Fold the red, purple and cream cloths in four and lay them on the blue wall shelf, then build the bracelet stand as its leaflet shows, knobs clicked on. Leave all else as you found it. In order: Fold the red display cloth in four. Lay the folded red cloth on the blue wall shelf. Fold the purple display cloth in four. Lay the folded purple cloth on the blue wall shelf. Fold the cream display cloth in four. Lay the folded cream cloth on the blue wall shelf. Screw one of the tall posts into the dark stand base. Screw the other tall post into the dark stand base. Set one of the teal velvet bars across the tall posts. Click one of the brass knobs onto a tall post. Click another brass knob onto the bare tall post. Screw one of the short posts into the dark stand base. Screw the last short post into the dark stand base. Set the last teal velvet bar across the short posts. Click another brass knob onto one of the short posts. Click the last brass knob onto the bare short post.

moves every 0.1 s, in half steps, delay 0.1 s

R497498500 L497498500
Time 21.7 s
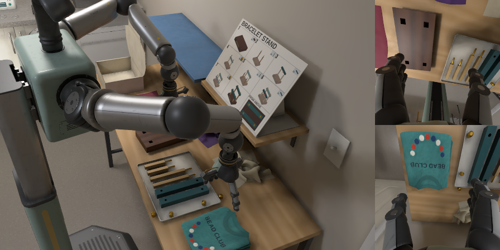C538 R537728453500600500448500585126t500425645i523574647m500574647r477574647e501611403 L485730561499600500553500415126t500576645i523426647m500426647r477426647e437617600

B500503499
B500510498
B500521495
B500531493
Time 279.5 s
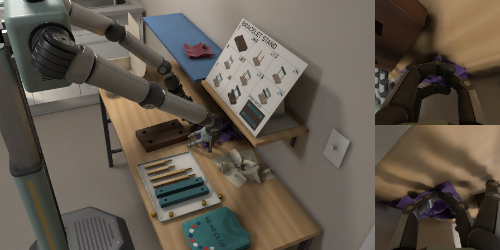C538 R531773569499588548400498500000t500493645i523594636m500505648r477594636e469666508 L514767607549585480539499592001t500509644i523518615m500490646r477518615e418659629

Ri500493504r500493504
Ri500493504r500493504
Ri500493504r500493504
Ri500493504r500494503
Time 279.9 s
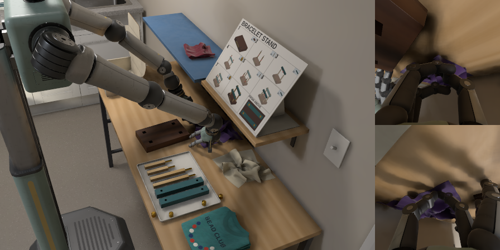C538 R531773569499588548400498500000t500493645i523588640m500505648r477586641e469666508 L514767607549585480539499592001t500509644i523518615m500490646r477518615e418659629

Ri500493504r500494503
Ri500493504r500495503
hold
R494496497i500493504
R499494499
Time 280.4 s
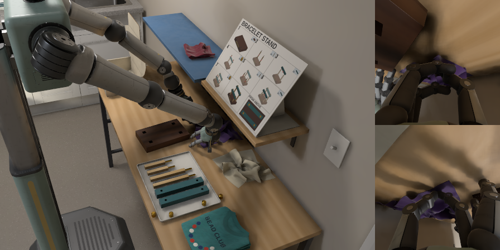C538 R531773569498588548400497500000t500493645i523586641m500505648r477579645e469666508 L514767607549585480539499592001t500509644i523518615m500490646r477518615e418659629

R503490497501502496500e498494511
R494488497501500496500e499488521
R487488496500498500500e506486511
R487490496e514486497
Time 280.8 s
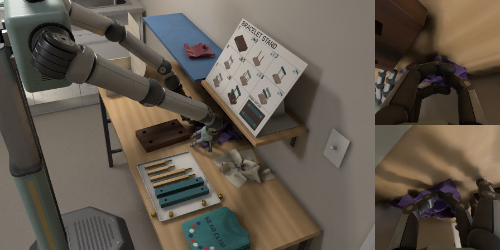C538 R531773569499587549400499501000t500493645i523582643m500505648r477578645e469664510 L514767607549585480539499592001t500509644i523518615m500490646r477518615e418659629

Rt500501500i500503498m500499499r500506497
R494492497i500512493r500514492
Rt500502499i500516490m500497498r500517489
Rt500504498i500514491m500494497r500514491
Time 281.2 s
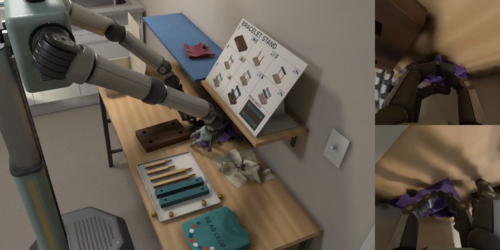C538 R531772569498588548400498500000t500493646i523584642m500507648r477583643e471662509 L514767607549585480539499592001t500509644i523518615m500490646r477518615e418659629

Rt500503499i500509494m500495498r500509493
Rt500503499i500506496m500495498r500506496
R493492496
R491492497i500502498
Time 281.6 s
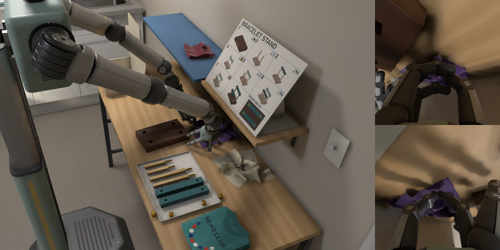C538 R531772569498588548400498500000t500493646i523599633m500507648r477598633e471662509 L514767607549585480539499592001t500509644i523518615m500490646r477518615e418659629

Rt500502499m500496498r500501499
hold
hold
Rm500495498
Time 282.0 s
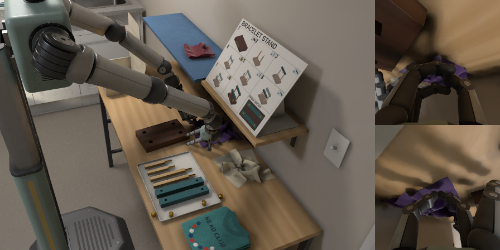C538 R530772569498588548400498500000t500493646i523598633m500507648r477599632e471662509 L514767607549585480539499592001t500509644i523518615m500490646r477518615e418659629

Rt500503498
Rr500502498
Ri500502498m500494497r500501499
hold
Rt500503498i500501499m500493497r500501499
Ri500502498
R493494493t500500499i500503497m500497498r500502498
R491490492500504500500t500490500m500508499r500504497
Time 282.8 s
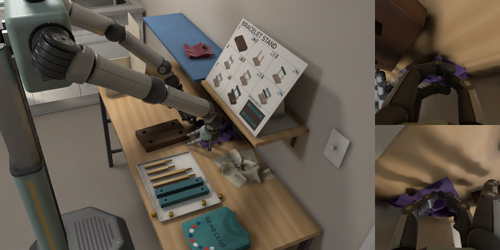C538 R530772569498588548400498500000t500493645i523595635m500506647r477596635e471662509 L514767607549585480539499592001t500509644i523518615m500490646r477518615e418659629

R487488490500508500500t500480500i500507494m500519500
R484478491499510499500t500479500m500521500e535484440
R486466489497512497500t500485500r500504496e532486428
R486460492496516499500i500506494m500507500r500504496e525486433
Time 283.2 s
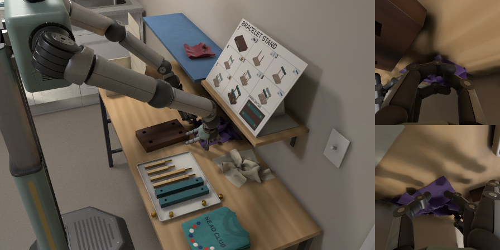C538 R530769568502588547400499507030t500475645i523598633m500524647r477599633e478659499 L514767607549585480539499592001t500509644i523518615m500490646r477518615e418659629

R481466493497520500500t500497500i500504496e517494444
R483474498497524500500
R484482496496526502500i500504496m500499500
R484486499496528502500t500501500i500504496
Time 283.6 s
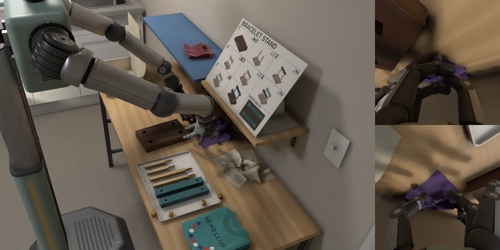C538 R527763567510589543403500523039t500471645i523599633m500527647r477598633e482657484 L514767607549585481539499592001t500509644i523518615m500490646r477518615e418659629

R484488499496530502500
R484488499496532502500
R486490500497530500500
R487492502497530500500i500504496
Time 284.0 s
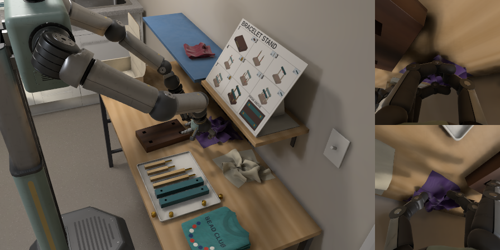C538 R525760566518591537411500545037t500471645i523599633m500527647r477598633e482658480 L514767607549585480539499592001t500509644i523518615m500490646r477518615e418659629

R490494502497532503500
R493496504497530503500
R493498504499530501500i500504496
R495500506499530501500
